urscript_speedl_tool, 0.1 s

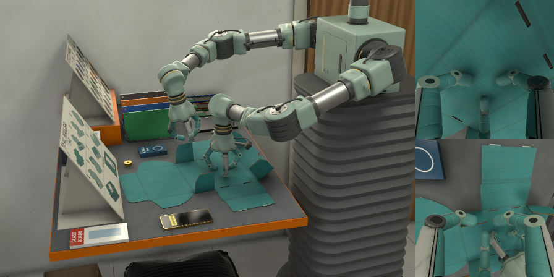R -87 805 1816, 22 97 6, 95 -20 -24, 30, tips 0 -23 133, 20 12 133, -20 11 133. L 28 885 1713, -1 100 0, 12 0 -99, 43, tips 0 30 132, 26 -15 132, -25 -15 132. Base. Camera 887, -1 40 91, 100 3 0

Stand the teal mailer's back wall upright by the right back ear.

speedl(in_tool([-0.034, -0.051, 0.086, 0.02, 0.03, -0.16]), a=5) # right
rq_move(207) # right
set_thumb([0.000, 0.019, 0.000]) # right
set_index([-0.017, -0.022, -0.012]) # right
set_middle([0.021, -0.011, -0.009]) # right
speedl(in_tool([0.000, 0.000, 0.000, 0.00, 0.00, 0.00]), a=5) # left
rq_move(155) # left
set_thumb([0.000, 0.000, 0.000]) # left
set_index([0.000, 0.000, 0.000]) # left
set_middle([-0.010, 0.000, -0.001]) # left
set_base([0.000, 0.000, 0.00])
